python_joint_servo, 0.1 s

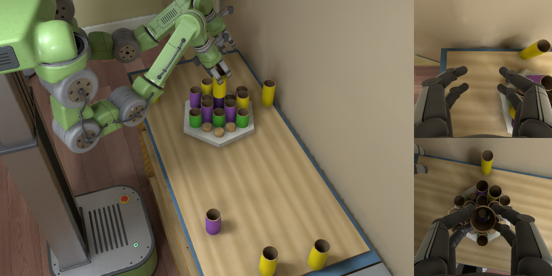R joints -24 -7 78 59 124 135 -132, 558 -14 229, 41 7 -91, 21 -98 2, 27, tips 19 -21 146, 18 22 146, -18 23 146, -18 -23 146. L joints 0 9 57 59 140 119 -131, 666 200 189, 47 -1 -88, -1 -100 0, 56, tips 19 36 146, 18 -36 146, -18 -36 147, -18 37 147. Torso joints 669. Base. Camera 146 -1099 1165, 22 64 -74, 95 -32 0
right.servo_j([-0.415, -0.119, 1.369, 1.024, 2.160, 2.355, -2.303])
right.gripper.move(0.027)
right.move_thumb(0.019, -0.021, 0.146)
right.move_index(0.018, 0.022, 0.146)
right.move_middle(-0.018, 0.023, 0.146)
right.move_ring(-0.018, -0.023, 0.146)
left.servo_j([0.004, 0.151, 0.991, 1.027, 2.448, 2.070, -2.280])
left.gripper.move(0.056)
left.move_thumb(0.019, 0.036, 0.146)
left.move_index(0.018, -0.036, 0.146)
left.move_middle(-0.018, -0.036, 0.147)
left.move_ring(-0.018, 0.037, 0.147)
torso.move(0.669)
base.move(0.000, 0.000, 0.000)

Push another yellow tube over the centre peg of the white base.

right.servo_j([-0.420, -0.124, 1.331, 1.051, 2.193, 2.316, -2.270])
right.gripper.move(0.012)
right.move_thumb(0.019, -0.011, 0.143)
right.move_index(0.019, 0.008, 0.142)
right.move_middle(-0.018, 0.007, 0.142)
right.move_ring(-0.018, -0.008, 0.141)
left.servo_j([0.003, 0.144, 0.989, 1.034, 2.451, 2.064, -2.277])
left.gripper.move(0.057)
left.move_thumb(0.019, 0.037, 0.146)
